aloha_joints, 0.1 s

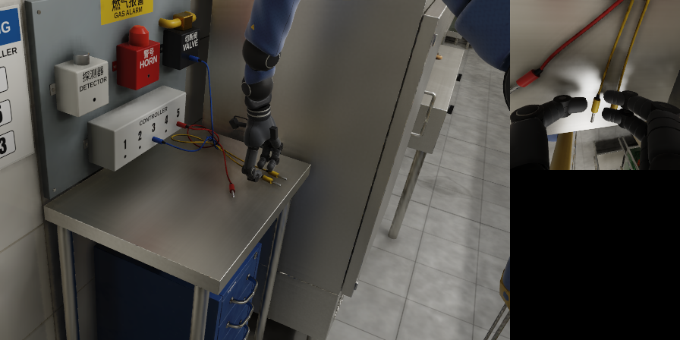R joints -6 121 -88 109 -7 14 -113, 1 -869 24, -19 5 -98, -91 -38 16, 23, tips 0 -23 159, 15 22 160, -15 22 160. Torso joints 779. Base. Camera 818 -37 701, -60 -63 -50, -77 62 13
[-0.097, 2.107, -1.539, 1.911, -0.126, 0.237, -1.965, 0.15, 0.000, -0.023, 0.159, 0.015, 0.022, 0.160, -0.015, 0.022, 0.160, 0.779, 0.000, 0.000, 0.000]

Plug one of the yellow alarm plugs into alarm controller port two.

[-0.098, 2.108, -1.539, 1.915, -0.128, 0.225, -1.963, 0.15, 0.000, -0.023, 0.159, 0.015, 0.022, 0.160, -0.015, 0.023, 0.159, 0.779, 0.000, 0.000, 0.000]
